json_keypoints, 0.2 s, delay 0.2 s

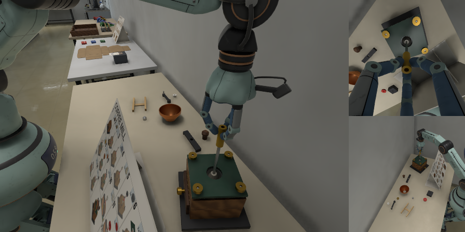R 532 -353 1041, -1 0 -100, -95 -31 1, 11, tips 0 -14 146, 11 7 146, -11 7 146. Base. Camera 314 -606 1303, 30 76 -57, 93 -37 -1
{"arm": {"points": [532.5, -352.9, 1160.7, 546.4, -348.2, 1040.6, 517.0, -358.0, 1040.8], "thumb": [0.0, -14.3, 146.0], "index": [11.5, 6.8, 146.2], "middle": [-11.0, 6.5, 146.4]}, "base": [0.0, 0.0, 0.000]}

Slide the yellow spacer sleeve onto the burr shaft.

{"arm": {"points": [532.7, -352.6, 1116.9, 545.9, -348.5, 996.7, 517.3, -357.9, 997.0], "thumb": [0.0, 6.1, 134.8], "index": [-13.5, -8.3, 127.2], "middle": [15.0, -8.3, 127.2]}, "base": [0.0, -0.1, 0.000]}
